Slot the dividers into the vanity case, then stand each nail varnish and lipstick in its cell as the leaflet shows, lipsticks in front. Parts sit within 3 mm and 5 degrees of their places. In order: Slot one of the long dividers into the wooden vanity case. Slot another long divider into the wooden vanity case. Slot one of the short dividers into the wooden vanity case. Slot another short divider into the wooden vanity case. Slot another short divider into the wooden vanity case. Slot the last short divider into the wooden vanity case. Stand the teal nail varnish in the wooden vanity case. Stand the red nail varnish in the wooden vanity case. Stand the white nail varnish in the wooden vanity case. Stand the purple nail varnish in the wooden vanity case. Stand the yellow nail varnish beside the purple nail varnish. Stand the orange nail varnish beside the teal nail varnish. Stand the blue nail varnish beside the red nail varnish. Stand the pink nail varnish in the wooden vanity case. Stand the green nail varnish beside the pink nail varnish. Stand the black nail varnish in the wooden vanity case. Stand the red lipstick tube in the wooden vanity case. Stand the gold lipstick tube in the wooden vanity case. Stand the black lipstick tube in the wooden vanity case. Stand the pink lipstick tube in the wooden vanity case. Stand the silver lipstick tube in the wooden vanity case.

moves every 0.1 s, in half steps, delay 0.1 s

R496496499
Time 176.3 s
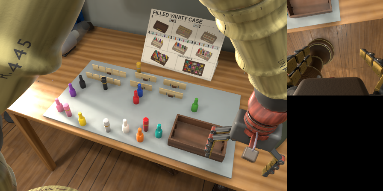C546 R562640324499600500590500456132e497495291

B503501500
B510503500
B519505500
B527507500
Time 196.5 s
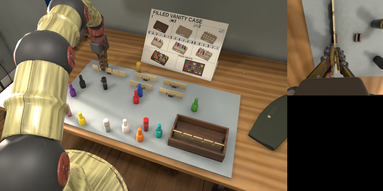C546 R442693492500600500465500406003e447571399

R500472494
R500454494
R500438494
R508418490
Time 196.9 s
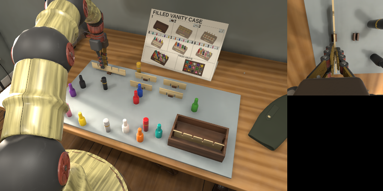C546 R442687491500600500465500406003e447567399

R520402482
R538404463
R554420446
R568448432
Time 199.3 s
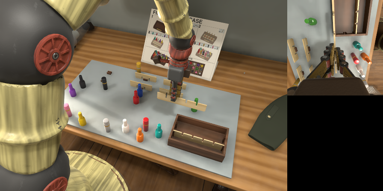C546 R531663406499600500465500406003e494512352

R577508425
R566534436
R552558450
R529560471
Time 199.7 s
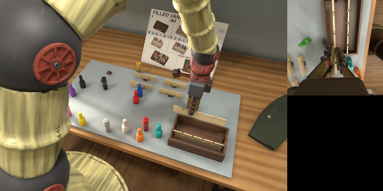C546 R547669391499600500465500406003e503514345

R511546489
R498522499
hold
hold
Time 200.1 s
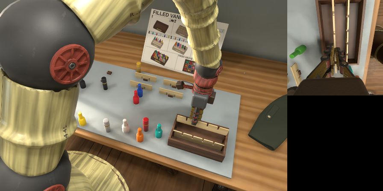C546 R550677389500600500465500406003e509520347

hold
hold
hold
R497500501
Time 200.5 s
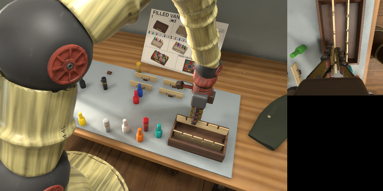C546 R549677389500600500465500406003e509520347

R497500503
hold
hold
hold
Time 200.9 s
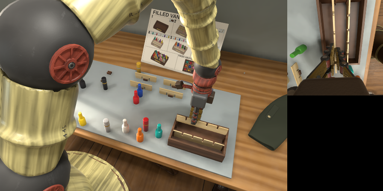C546 R549678390500600500465500406003e509521347

R500500496
R498506495
R498510495
R499510497501500498500
R498512499
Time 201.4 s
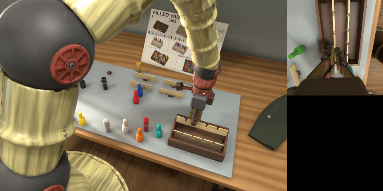C546 R549679389500600500465500406003e510522348

R496514499
R499520497
R499524497
R496526499
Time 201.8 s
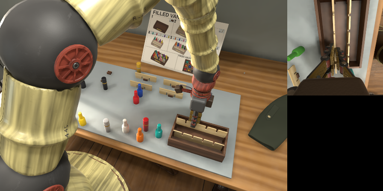C546 R549683389500600500465500406003e511524349

R498522499
R498518499
R498512499
R498504499
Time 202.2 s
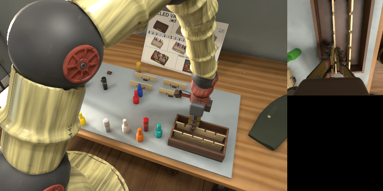C546 R549689389500600500465500406003e513528351

hold
hold
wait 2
R497498497
R497498497501500503500
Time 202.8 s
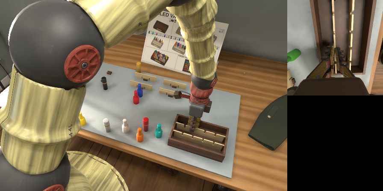C546 R549689389501600500465500406003e513529351

hold
Re511498515
hold
R499498497500500500510
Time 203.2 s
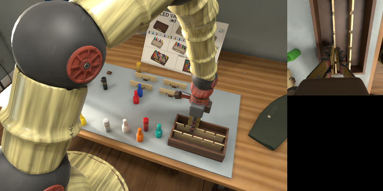C546 R549690389500600500465500406003e513529351

hold
hold
hold
hold
hold
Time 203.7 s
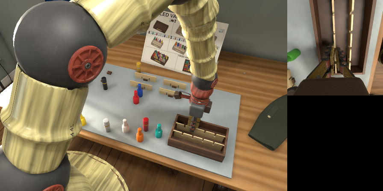C546 R549690389500600500465500406006e514528351

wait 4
R498496499
hold
R498494499
hold
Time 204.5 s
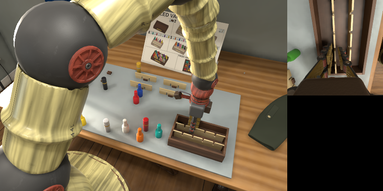C546 R549690389500600500465500406016e514529352

hold
hold
R498480499
R497460503
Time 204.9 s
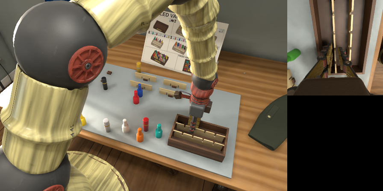C546 R549689389500600500465500406016e514528351

R492442520501500503500
R483442538502500507510
R476460566504500512500
R471484585506500517500
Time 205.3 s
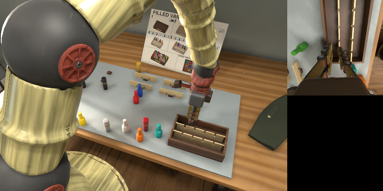C546 R547678395497600502465501406016e510522350

R469498595505500519500
R470498598507500520500
R466498596508500518500
R467496594508500518500
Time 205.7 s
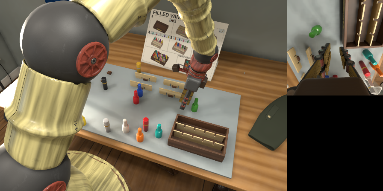C546 R542678413486599504465499406026e510528358

R467498594508500518500
R469498595510500519500
R469498589510500519500
R473500580508500518500
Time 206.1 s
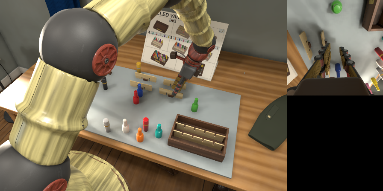C546 R534678436471595510465499406026e510537366

R481510555506500511500
R488518530
R494512509
hold
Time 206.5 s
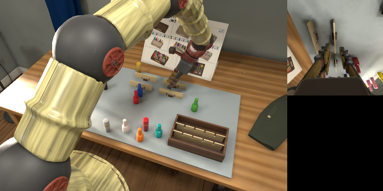C546 R531681446465593512466499406026e510545372

R501498498502502501500
R501498498
R501500498
R501512496
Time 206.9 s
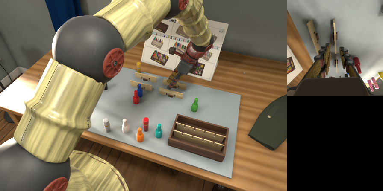C546 R531681446465593513465500406026e511546372

R502526494502500501500
R502534494
R501534496500500500474
R499524497
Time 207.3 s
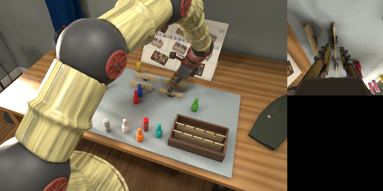C546 R531687446464593513465500406026e512550373

R497514497
hold
hold
hold
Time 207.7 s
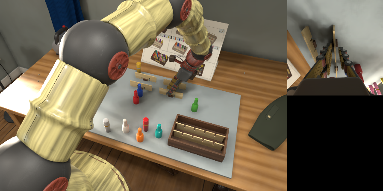C546 R531690446465593513465500406016e512553374

hold
hold
hold
hold
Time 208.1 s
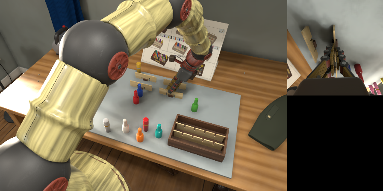C546 R531690446465593513465500406003e512553374

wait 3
R501486498
R501472498
R499456497
R500442494
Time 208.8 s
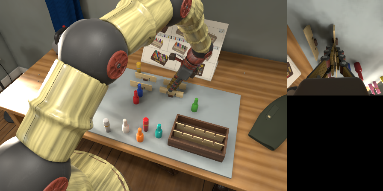C546 R532687446465593513465500406003e512551373

R507422483
R514408471
R520422461499490502500
R524450456499480502500
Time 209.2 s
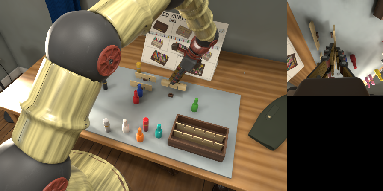C546 R533670442465593514466501406003e511539368

R522476459499470502500
R520486465498464499500
R519492462498462499500
R522492455500462500500
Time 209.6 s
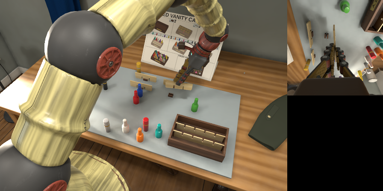C546 R538666434463593505487500401003e513536365

R526494446500462500500
R529496438498460499500
R531496437498460499500
R532498440498462499500
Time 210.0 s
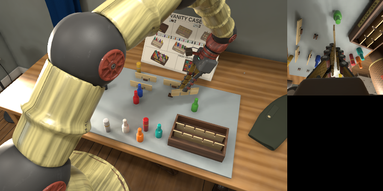C546 R544665422463593494516501401003e516536363

R530498441498462499500
R531498439498462499500
R531496439500460500500
R531496439500460500500
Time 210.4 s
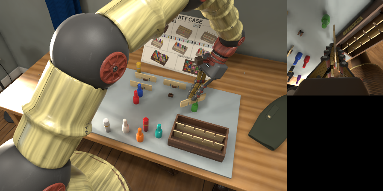C546 R551665410465592484543501410003e518536360

R531498439498462499500
R531498439498462499500
R530498441499462497500
R532496442499462497500
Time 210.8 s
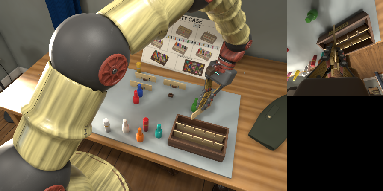C546 R558665397471592475567501425003e520534357

R531496439498460499500
R530496441498460499500
R525498452498462499500
R520502461501464498500
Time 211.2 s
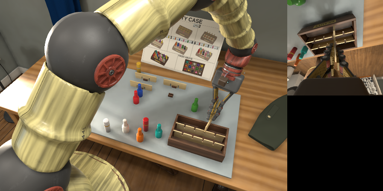C546 R565665384479592468585501447003e521532353

R519518462501470498500
R518534460499480497500
R512542470498490499500
R505538487
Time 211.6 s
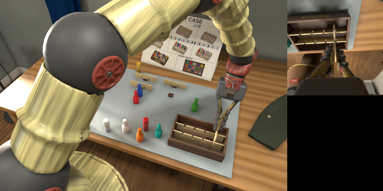C546 R570671376486592464593500464003e523532351

R501522496
hold
hold
hold
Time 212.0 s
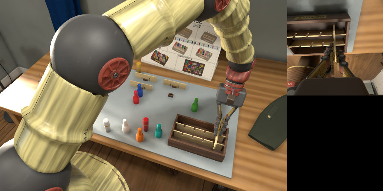C546 R570675376486592464594500465003e524536352

hold
hold
R497498501
hold
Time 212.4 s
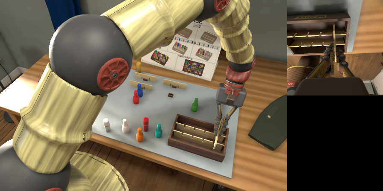C546 R570675376486592464594500465003e524536352

hold
hold
R494500498
R494506500501498498500
R494512500
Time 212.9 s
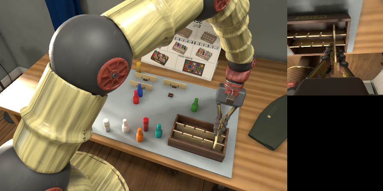C546 R570676376486592464594500465003e524536352

R496514499
R496518499
R498522499
R498524499
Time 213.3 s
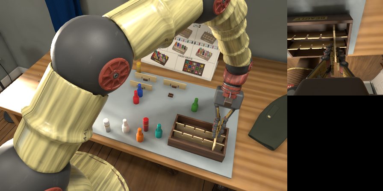C546 R570679376487593464594500465003e525538353

R498526499
R498520499
R496516499
R496506499
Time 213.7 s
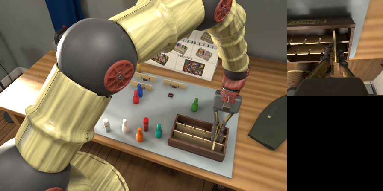C546 R570685376487592464594500465003e526542354

hold
hold
hold
hold
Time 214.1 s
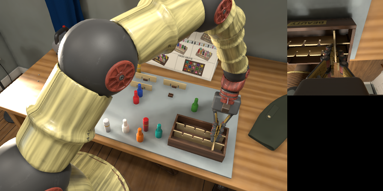C546 R570686376487593464594500465003e526543354

hold
hold
R497496497502500501510
R497496497502500501507
R498496499500500500500
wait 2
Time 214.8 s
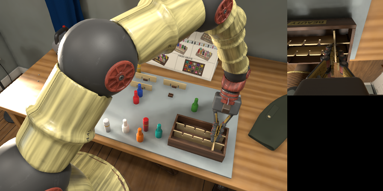C546 R570686376487593465594500466003e527543354

R496496499
hold
hold
hold
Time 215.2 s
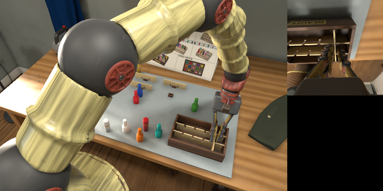C546 R570686376487593465594500466013e527543354

hold
R496476499
R495452502500500500513
R492434520501496498500
R483434538500490500500
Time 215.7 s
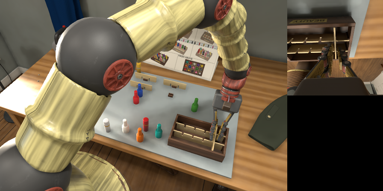C546 R569682376487593465594500466013e525539353

R480454546500480500500
R482480547500468500500
R479494554500462500500
R474496565498460499500
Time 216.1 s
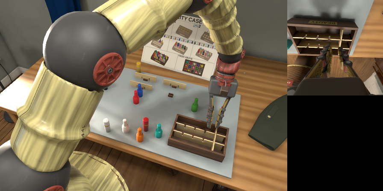C546 R566673384491593464597500476018e519534356

R469496572500462500500
R469496574500462500500
R469496572500462500500
R469496572500460500500
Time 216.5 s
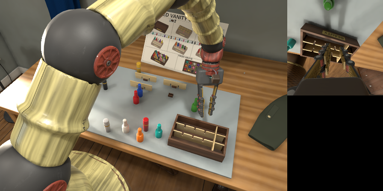C546 R561673398502593462600500505026e512536365

R471496573502460501500
R471496574503462499500
R471496573501462498500
R471498573500460500500
